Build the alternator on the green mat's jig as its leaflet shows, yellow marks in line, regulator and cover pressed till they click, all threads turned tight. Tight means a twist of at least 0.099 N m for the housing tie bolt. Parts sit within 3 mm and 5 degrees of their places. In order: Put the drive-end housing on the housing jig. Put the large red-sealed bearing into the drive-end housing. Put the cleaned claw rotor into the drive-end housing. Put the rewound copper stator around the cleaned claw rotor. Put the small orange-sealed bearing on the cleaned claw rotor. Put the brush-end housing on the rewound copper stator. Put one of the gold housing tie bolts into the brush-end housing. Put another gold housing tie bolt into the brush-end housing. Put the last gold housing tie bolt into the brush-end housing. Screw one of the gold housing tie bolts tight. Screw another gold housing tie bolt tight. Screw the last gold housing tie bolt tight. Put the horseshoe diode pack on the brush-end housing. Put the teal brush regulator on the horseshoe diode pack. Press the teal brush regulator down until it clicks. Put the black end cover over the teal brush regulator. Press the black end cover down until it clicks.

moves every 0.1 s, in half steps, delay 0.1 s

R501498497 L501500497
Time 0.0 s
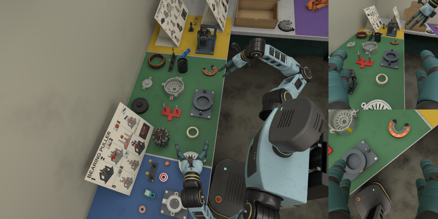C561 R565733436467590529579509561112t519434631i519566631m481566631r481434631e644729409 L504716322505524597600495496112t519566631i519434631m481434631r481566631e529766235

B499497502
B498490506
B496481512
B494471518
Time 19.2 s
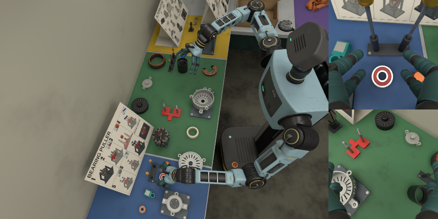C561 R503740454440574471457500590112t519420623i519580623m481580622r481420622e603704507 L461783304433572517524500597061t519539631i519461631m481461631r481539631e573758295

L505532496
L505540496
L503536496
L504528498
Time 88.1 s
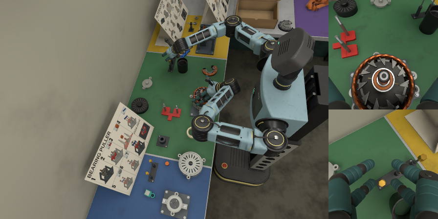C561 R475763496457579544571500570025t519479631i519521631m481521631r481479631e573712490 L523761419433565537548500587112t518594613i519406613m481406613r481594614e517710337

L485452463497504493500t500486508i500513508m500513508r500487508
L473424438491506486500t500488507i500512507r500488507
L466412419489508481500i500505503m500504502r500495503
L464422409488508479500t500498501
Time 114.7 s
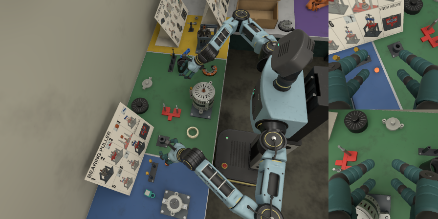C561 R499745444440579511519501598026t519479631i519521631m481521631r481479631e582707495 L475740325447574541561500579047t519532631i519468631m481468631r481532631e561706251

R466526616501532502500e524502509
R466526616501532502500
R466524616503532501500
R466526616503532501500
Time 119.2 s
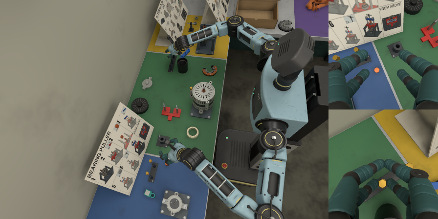C561 R478770508457579544572500569000t519495631i519508632m481512631r481485631e577714492 L475740325447574541561500579047t519532631i519468631m481468631r481532631e562705251

hold
R502478499
R502442499
R502410499
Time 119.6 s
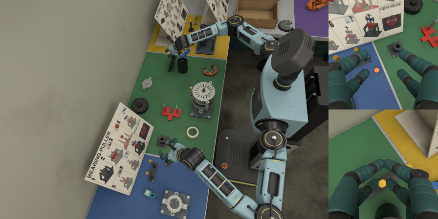C561 R478768508457579544572500569000t519496631i519508631m481511631r481485631e577714492 L475740325447574541561500579047t519532631i519468631m481468631r481532631e562705251

R504394498
R508396489500494500500i500495498
R515402475500486500500
R525416450502474499500t500503499i500496498
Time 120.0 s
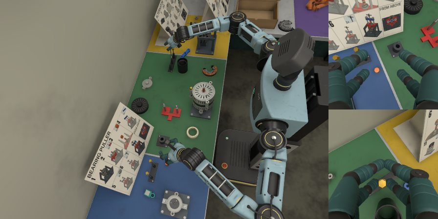C561 R479751507456579543571500571000t519496631i519508631m481511632r481485631e578709494 L475740325447574541561500579047t519532631i519468631m481468631r481532631e562705251

R538430427501460497500
R547442407499448498500
R552450396499442498500
R554456390500438500500t500502499
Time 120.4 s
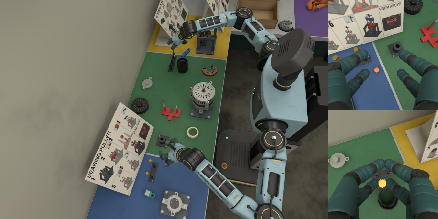C561 R484739495447579532552500586000t519496631i519509631m481511632r481485631e586706497 L475740325447574541561500579047t519532631i519468631m481468631r481532631e562705251

R555460388500438500500
R557462387497436499500t500502498
R557462387497436499500
R555462388499436498500
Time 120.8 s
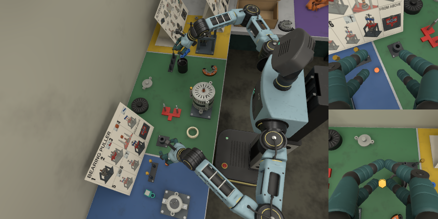C561 R494732475439578511517499598000t519496631i519508631m481511632r481485631e595704499 L475740325447574541561500579047t519532631i519468631m481468631r481532631e562705251

R555462388499436498500i500496498
R554464386499436498500
R554464386497436499500
R554462386497436499500e492488497
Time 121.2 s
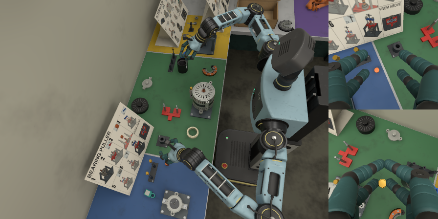C561 R503725455439579489480499598000t519495630i519508631m481511632r481485631e599703500 L475740325447574541561500579047t519532631i519468631m481468631r481532631e561705251

R554462386497434499500t500502499e485484496
R554462386499434498500
R553462387499436498500
R552464385499436498500
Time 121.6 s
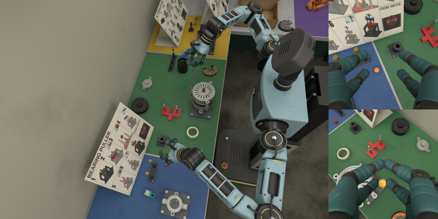C561 R512719435448579467445499584000t519495630i519508630m481511632r481485631e597701499 L475740325447574541561500579047t519532631i519468631m481468631r481532631e561705251

R554468384497436499500
R554480384497434499500
R553498387497436499500
R551520392497438499500
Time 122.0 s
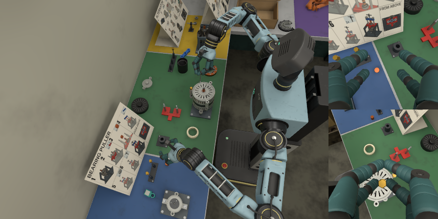C561 R521714415464579450418499558000t519495630i519508630m481511632r481485631e588699497 L475740325447574541561500579047t519532631i519468631m481468631r481532631e561705251

R546540401497444499500
R538560420497454499500i500497498e452520478
R526574443497468499500e473522489
R518568467e486524493
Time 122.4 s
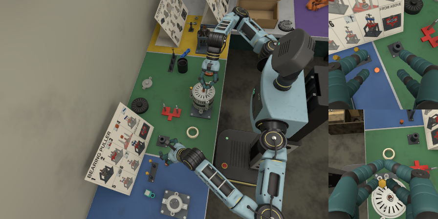C561 R528721399481579442405499530000t519495630i519508630m481511632r481485631e577701493 L475740325447574541561500579047t519532631i519468631m481468631r481532631e561705251

R513544485500492500500i500497499e494514496
Re497508499
hold
hold
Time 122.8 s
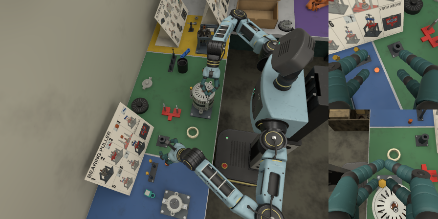C561 R530729396485579441403500524000t519495630i519509630m481511632r481485631e576703492 L475740325447574541561500579047t519532631i519468631m481468631r481532631e562705251

hold
R501502502
R501506502497500499500
R500510504
R502510504
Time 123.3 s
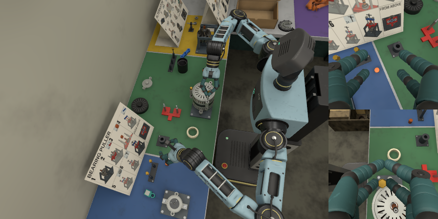C561 R530730396485579440403500524000t519495630i519509630m481511632r481485631e576704492 L475740325447574541561500579047t519532631i519468631m481468631r481532631e561705251

R502512504499500498500
R503512501
R503512501i500496499
R503512501
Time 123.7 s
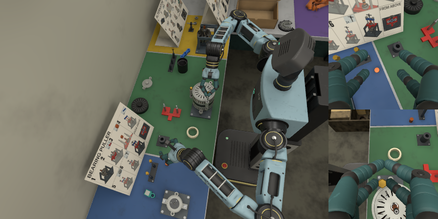C561 R530732396486578440403501524000t519495630i519509630m481511632r481485631e577705493 L475740325447574541561500579047t519532631i519468631m481468631r481532631e561705251

R503512501
R503510501
R503508501
hold
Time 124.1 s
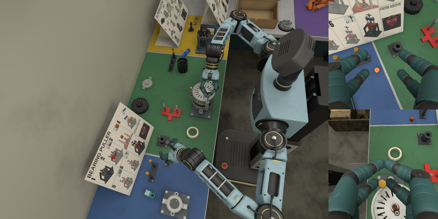C561 R530734396486578440403501524000t519495630i519508631m481511632r481485631e577706493 L475740325447574541561500579047t519532631i519468631m481468631r481532631e561705251

hold
hold
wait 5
R503524501
R503548501
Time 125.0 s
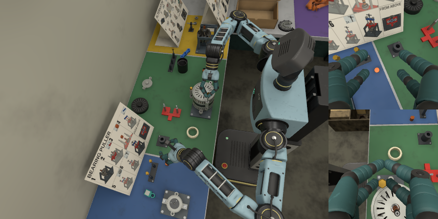C561 R530734396486578440403501524000t519495630i519508631m481511632r481485631e577706493 L475740325447574541561500579047t519532631i519468631m481468631r481532631e561705251

R504566503
R504568503
R505558502
R504542500
